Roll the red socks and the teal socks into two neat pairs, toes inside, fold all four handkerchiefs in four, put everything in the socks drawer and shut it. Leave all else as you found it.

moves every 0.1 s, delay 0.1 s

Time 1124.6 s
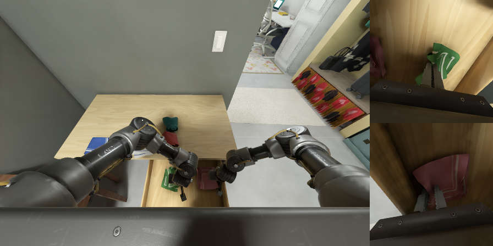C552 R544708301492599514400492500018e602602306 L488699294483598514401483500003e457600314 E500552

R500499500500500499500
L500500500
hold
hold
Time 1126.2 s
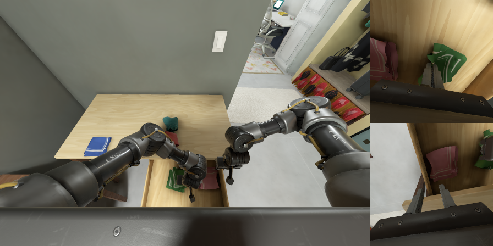C552 R554668307500600509400500500041e607574317 L499704294483597515401483500003e467603309 E500552

R524477523496500500500 L511503501
R515483524496500500505 L509503501
R511487524495500500500 L508503501e504505494
R511489522495500500500 L508502501e502507494
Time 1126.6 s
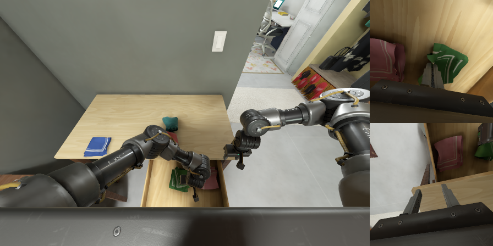C552 R561661315500600504400500500051e616566314 L503705295483597515402483500003e469603307 E500552

R508493515 L505502501
hold
hold
hold
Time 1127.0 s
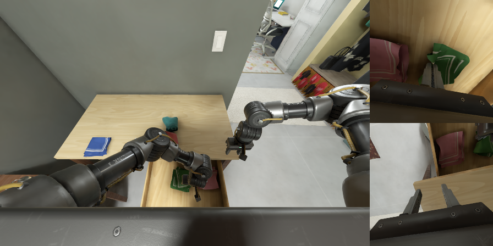C552 R564659320500600500400500500051e618562313 L504705295483597515401483500003e469605306 E500552

hold
hold
L502501502
L505502504
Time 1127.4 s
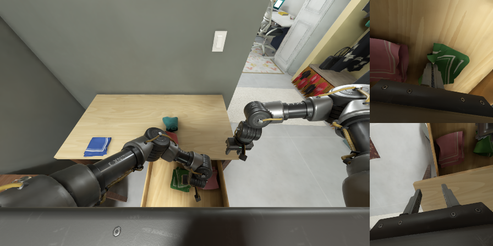C552 R564659320500600500400500500051e618562313 L505705295483597515401483500003e470605306 E500552

L506503504
L506503504e502504495
L505502504e498506496
L504502504500500499500e497506497
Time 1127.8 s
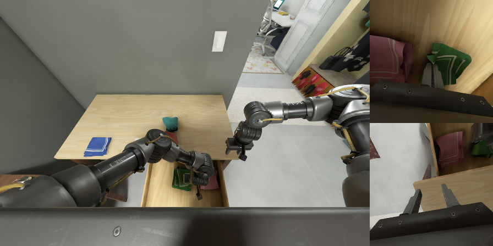C552 R564659320500600500400500500051e618562313 L507707297483597515402483500003e471606304 E500552

L504502505
L505501504500500498505
L504501502
L502500501501500498507
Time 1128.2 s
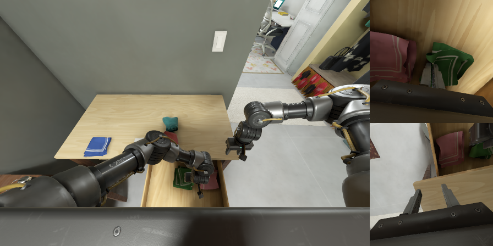C552 R564659320500600500400500500051e618562313 L509707299485598515401485500005e470607304 E500552

L501500500501500497500
L501500500500500497506e491504501
L502500500500500498500
L501500500500500498503
